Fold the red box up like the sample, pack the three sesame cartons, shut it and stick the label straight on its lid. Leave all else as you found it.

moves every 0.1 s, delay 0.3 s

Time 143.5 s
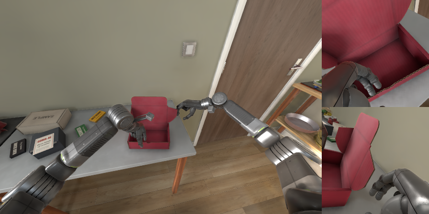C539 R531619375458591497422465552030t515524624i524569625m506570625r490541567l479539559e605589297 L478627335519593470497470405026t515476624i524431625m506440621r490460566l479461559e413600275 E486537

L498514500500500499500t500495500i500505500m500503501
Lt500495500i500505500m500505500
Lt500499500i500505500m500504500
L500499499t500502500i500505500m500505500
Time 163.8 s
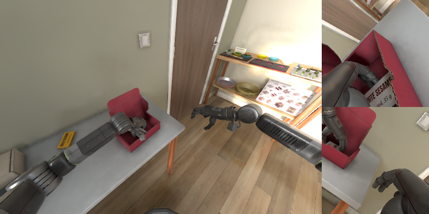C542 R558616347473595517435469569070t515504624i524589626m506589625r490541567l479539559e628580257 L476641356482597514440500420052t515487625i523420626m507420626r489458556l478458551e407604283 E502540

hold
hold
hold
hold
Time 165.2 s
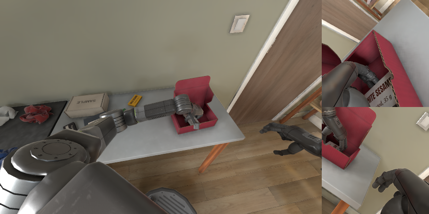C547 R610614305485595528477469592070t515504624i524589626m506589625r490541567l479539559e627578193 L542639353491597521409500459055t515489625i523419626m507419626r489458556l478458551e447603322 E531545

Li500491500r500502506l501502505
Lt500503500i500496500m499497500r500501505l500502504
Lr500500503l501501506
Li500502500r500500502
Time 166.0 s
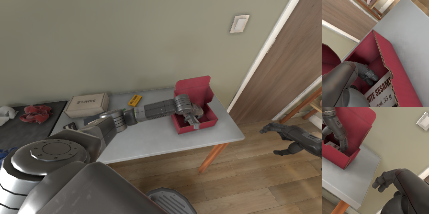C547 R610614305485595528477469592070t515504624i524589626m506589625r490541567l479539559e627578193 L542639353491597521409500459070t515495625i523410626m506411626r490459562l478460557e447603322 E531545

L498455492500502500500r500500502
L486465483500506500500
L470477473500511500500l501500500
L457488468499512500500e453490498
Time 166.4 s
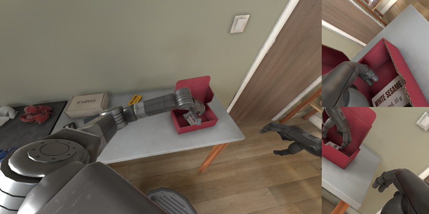C547 R610614305485595528477469592070t515504624i524589626m506589625r490541567l479539559e627578193 L542628352491597521408500460069t515495625i523411626m506411626r490459564l478461559e448599325 E531545

L452492469499512500500
L450494474499512500500
L448495479500512500500
L446495492500512500500
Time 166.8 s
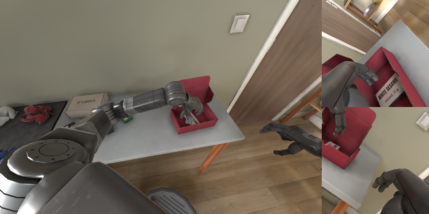C547 R610614305484595528477469592070t515504624i524589626m506589625r490541567l479539559e627578192 L532617342494597522404500471069t515495625i523411626m506411626r490459566l479461559e437595326 E531545

L446497506499513501500
L448497520499512501500
L451498528499511500500
L454498533499511500500
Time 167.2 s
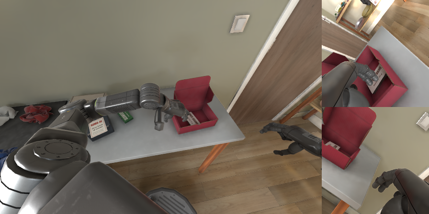C547 R610614305485595528477469592070t515504624i524589626m506589625r490541567l479539559e628578193 L512615334498597523401501488069t515495625i523411626m506411626r490459566l479461559e413586321 E531545

L456498535500511500500
L458499537500510500500
L459502538500509500500
L461504539500508500500
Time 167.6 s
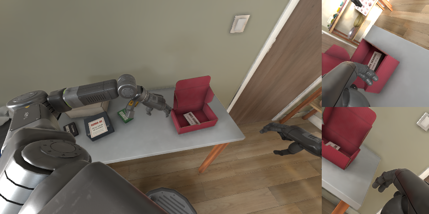C547 R610614305485595528477469592070t515504624i524589626m506589625r490541567l479539559e628578193 L491614344501598522400500505069t515495625i523411626m506411626r490459566l479461559e394568312 E531545

L463507540500508500500
L466509542500508500500
L468510544500508500500
L470511545501507501500
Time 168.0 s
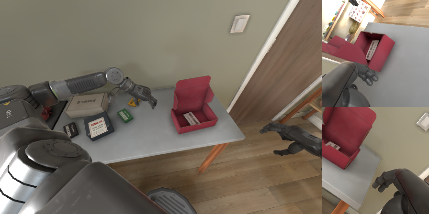C547 R610614305485595528477469592070t515504624i524589626m506589625r490541567l479539559e628578193 L474615360504597522402500517069t515495625i523411626m506411626r490459566l479461559e390561308 E531545

L472513545501507501500
L475514546501506501500
L478514547500506501500
L486510532500505501500
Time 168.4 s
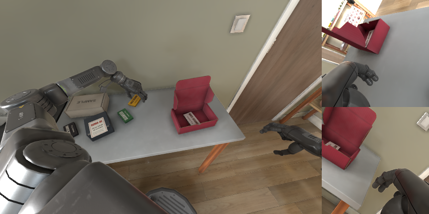C547 R610614305485595528477469592070t515504624i524589626m506589625r490541567l479539559e628578192 L461619377507597521404501528069t515495625i523411626m506411626r490459566l479461559e395569312 E531545

L495504514
hold
hold
hold
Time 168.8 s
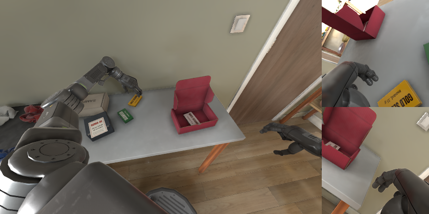C547 R610614305485595528477469592070t515504624i524589626m506589625r490541567l479539559e628577192 L452625394510598520407502536069t515495625i523411626m506411626r490459566l479461559e410577323 E531545

hold
hold
L501498499
L502498499
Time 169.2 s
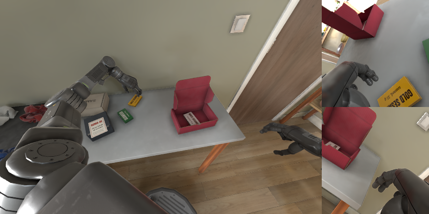C547 R610614305485595528477469592070t515504624i524589626m506589625r490541567l479539559e628577192 L451625395509597521407501537069t515495625i523411626m506411626r490459566l479461559e411577323 E531545

hold
hold
hold
L499518499500499500500t500501500i500499500m500499500
L499536499500498500500
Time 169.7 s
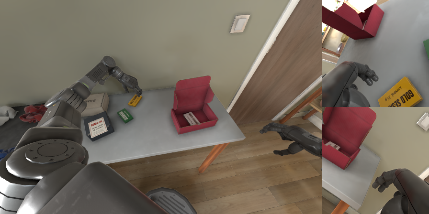C547 R610614305485595528477469592070t515504624i524589626m506589625r490541567l479539559e628578192 L452625395509597521407501537069t515495625i523411626m506411626r490459566l479461559e411577323 E531545

L499540498
L500528499e505507500
L500515499
hold
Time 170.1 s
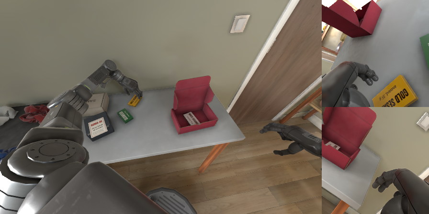C547 R610614305485595528477469592070t515504624i524589626m506589625r490541567l479539559e628578193 L451632395508598520406501535071t515496625i523410626m506411626r490459566l479461559e413579323 E531545

hold
hold
Lt500499500i501502500m500503500
Lt500493500i501507500m500508500
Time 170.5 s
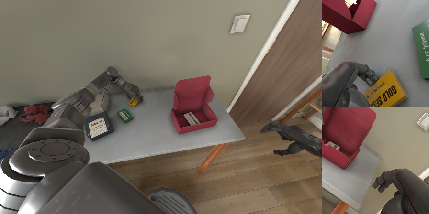C547 R610614305485595528477469592070t515504624i524589626m506589625r490541567l479539559e628578193 L451640395509597521406501535071t515496625i523410626m506410626r490459566l479461559e414581323 E531545

Lt500490500i501511500m500512500
Lt500490500i500511500m500512500
Lt500491500i500512500m500513500
Lt500503500i500512500m500500499
L498502500i500512500
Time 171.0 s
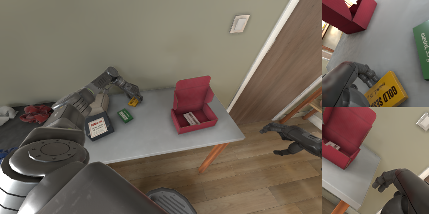C547 R610614305485595528477469592070t515504624i524589626m506589625r490541567l479539559e628578193 L452640395509597520406501535058t515489625i524414625m506419626r490459566l479461559e414581323 E531545

Lt500501500i500504500m500504499
Lt500494499i500499499m500507499
Lt501488499i500501499m500508499r500500497l500500497
Lt501486499i500503500
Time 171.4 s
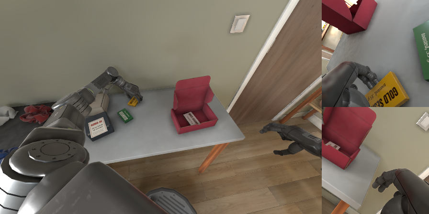C547 R610614305485595528477469592070t515504624i524589626m506589625r490541567l479539559e628578193 L452640395509597520406502535056t515492625i524422626m506421625r490459566l479461559e414581324 E531545

Li500504500m500507498l501500497
Li500506500m500509498r500500497l501499498
Lt499489499m500510498l501499498
L499501499r500500497l500500498
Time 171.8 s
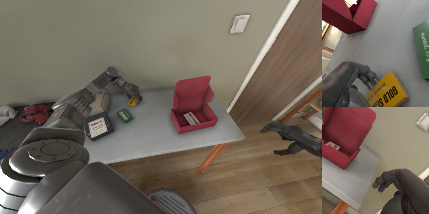C547 R610614305485595528477469592070t515504624i524589626m506589625r490541567l479539559e628578193 L452640395509597521406502535053t516489624i523420625m506423626r490460563l479460557e414581323 E531545

L499496499r500499497l500500498
L499488499
L501469498501499501500i500503500r500499497l500499498
L504454494501497501500
L512455480501494500500
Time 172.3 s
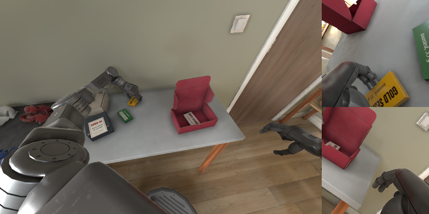C547 R610614305485595528477469592070t515504624i524589626m506589625r490541567l479539559e628578192 L451639395509598520406501535052t516490624i524422625m506423626r490459559l479460554e414581323 E531545

L521467465500493500500t500487499r500499498l500499498
L528478456499493500500
L531483454499494499500
L533487453500495499500
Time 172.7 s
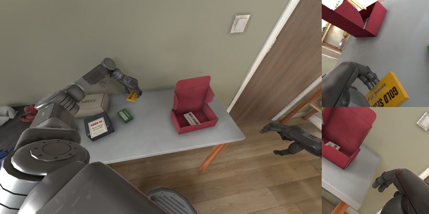C547 R610614305485595528477469592070t515504624i524589626m506589625r490541567l479539559e628577192 L455624390506597522404500529052t515490624i524422626m506423626r490459557l478459552e406576320 E531545

L533490453500495499500
L534492454500495499500
L534493455499495499500
L536494456499495500500
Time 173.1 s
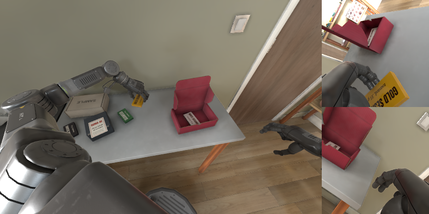C547 R610614305485595528477469592070t515504624i524589626m506589625r490541567l479539559e628578193 L467617372504597523402499521052t515490624i524422626m506423626r490458556l478458551e394568311 E531545

L537495457500494500500
L540496458500493499500e510511508
L541498461499492499500
L544499464499492499500
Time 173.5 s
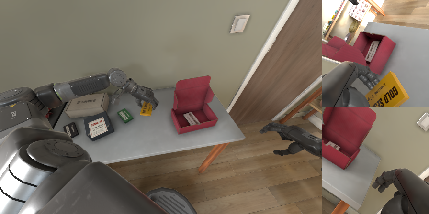C547 R610614305485595528477469592070t515504624i524589626m506589625r490541567l479539559e628578193 L482615354503597522401499514052t515490624i524422626m506423626r490458556l478458551e391564309 E531545

L545500466500492500500
L546499469500492500500
L548499471500492500500
L551500475500491500500
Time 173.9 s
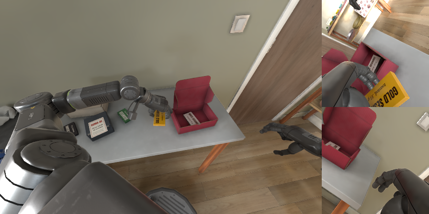C547 R610614305485595528477469592070t515504624i524589626m506589625r490541567l479539559e628578193 L499615338501597522400500503052t515490624i524422626m506423626r490458556l478458550e397572314 E531545

L552500481500490500500
L551502497500487499500
L548503513500485499500
L539505530500485500500
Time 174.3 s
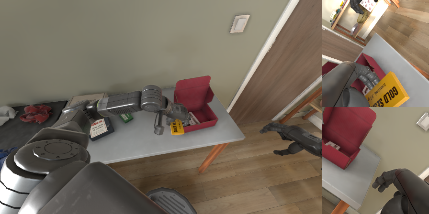C547 R610614305485595528477469592070t515504624i524589626m506589625r490541567l479539559e628578193 L519615327498597522400500491052t515490624i524422626m506423626r490458556l478458550e419589322 E531545

L530506543500486500500
L520506551501488500500
L514506551501489499500
L507503533
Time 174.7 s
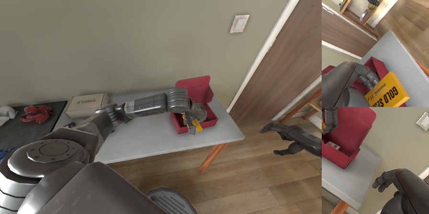C547 R610614305485595528477469592070t515504624i524589626m506589625r490541567l479539559e627578193 L537617335493598521404500471052t515489624i524422626m506423626r490458556l478458550e442597326 E531545

L501501514
hold
hold
L498499500500499500500
